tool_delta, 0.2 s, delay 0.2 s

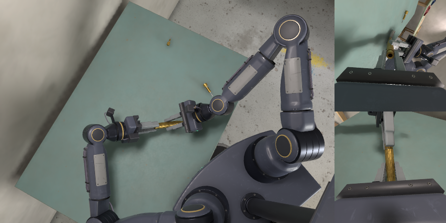R 7 1143 214, -81 56 -19, -23 0 97, 22. L -48 1119 201, 87 45 20, 36 -85 38, 20. Base. Camera 1212, 0 97 22, 100 0 0

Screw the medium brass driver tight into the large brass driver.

R500499500500500500478 L500500500499500505515 B500500500
